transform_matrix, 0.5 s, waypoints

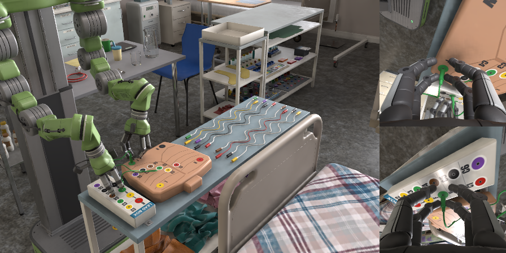R 592 -116 70, 12 26 -96, -91 42 0, 22, tips 18 -19 146, 18 19 147, -18 12 145, -18 -11 145. L 491 45 70, 2 -30 -95, 91 40 -11, 22, tips 18 19 147, 18 -19 147, -18 -14 146, -18 10 144. Base. Camera 1508 -679 855, -62 63 -48, 73 69 -3
right matrix: -0.398 -0.909 0.119 0.592 -0.872 0.416 0.260 -0.116 -0.286 0.000 -0.958 0.070; gripper: 0.022; thumb: 0.018 -0.019 0.146; index: 0.018 0.019 0.147; middle: -0.018 0.012 0.145; ring: -0.018 -0.011 0.145
left matrix: -0.413 0.910 0.021 0.491 0.866 0.400 -0.299 0.045 -0.281 -0.105 -0.954 0.070; gripper: 0.022; thumb: 0.018 0.019 0.147; index: 0.018 -0.019 0.147; middle: -0.018 -0.014 0.146; ring: -0.018 0.010 0.144
base: 0.000 0.000 0.000

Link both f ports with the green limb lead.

right matrix: -0.399 -0.909 0.116 0.592 -0.875 0.416 0.250 -0.115 -0.275 -0.002 -0.961 0.073; gripper: 0.017; thumb: 0.018 -0.017 0.146; index: 0.018 0.016 0.146; middle: -0.018 0.019 0.147; ring: -0.018 -0.019 0.147
left matrix: -0.414 0.910 0.015 0.489 0.870 0.401 -0.288 0.045 -0.268 -0.106 -0.958 0.072; gripper: 0.017; thumb: 0.018 0.017 0.147; index: 0.018 -0.016 0.147; middle: -0.018 -0.018 0.146; ring: -0.018 0.017 0.147
